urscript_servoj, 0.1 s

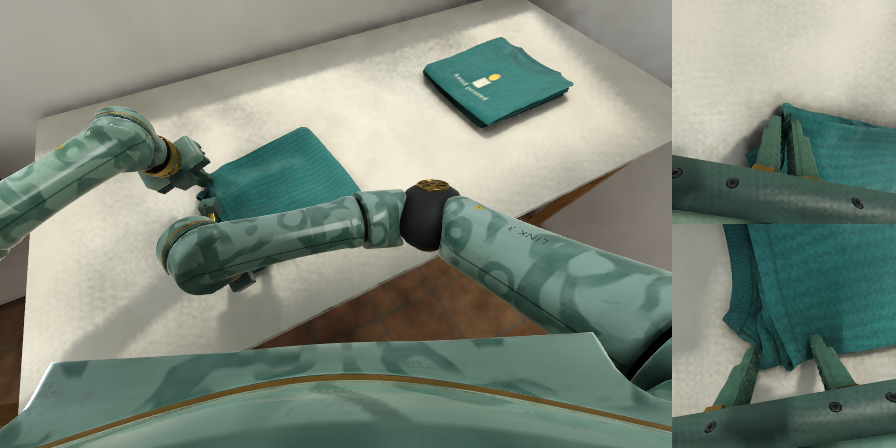R joints 63 -14 -92 92 81 -120 113, 321 160 818, 25 6 -97, 49 -87 8, 55. L joints 51 53 -55 106 77 -86 -79, 527 275 828, 36 -9 -93, 47 -84 26, 8. Torso joints 294. Base. Camera 147 -3 1310, 46 -2 -89, -5 -100 0
servoj([1.1076, -0.2468, -1.6141, 1.5978, 1.4167, -2.0943, 1.9718]) # right
rq_move(127) # right
servoj([0.8871, 0.9215, -0.9589, 1.8454, 1.3388, -1.5022, -1.3723]) # left
rq_move(236) # left
set_torso([0.294])
set_base([0.000, 0.000, 0.0000])

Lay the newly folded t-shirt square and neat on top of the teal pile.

servoj([1.1094, -0.2438, -1.6189, 1.5973, 1.4167, -2.1018, 1.9840]) # right
rq_move(143) # right
servoj([0.8872, 0.9203, -0.9591, 1.8433, 1.3384, -1.5014, -1.3736]) # left
set_base([0.000, 0.000, -0.0001])
